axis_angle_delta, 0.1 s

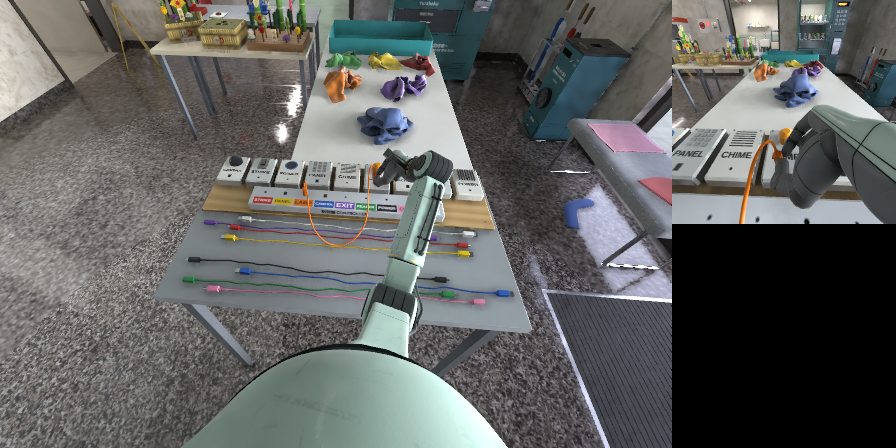R 805 -47 68, 14 56 -82, 97 -23 1, 0, tips 25 42 128, 25 67 131, 8 54 75, -14 52 67. Base. Camera 106 8 678, 63 7 -77, 11 -99 0

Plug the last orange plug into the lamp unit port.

position: 0.0 -0.1 0.0; rotation: -0.68 -0.41 -0.62 0.1; thumb: 0.1 0.7 -0.3; index: 0.1 -0.6 -0.3; middle: 0.0 0.0 0.0; ring: 0.0 -0.1 0.1
base: 0.0 0.0 0.0
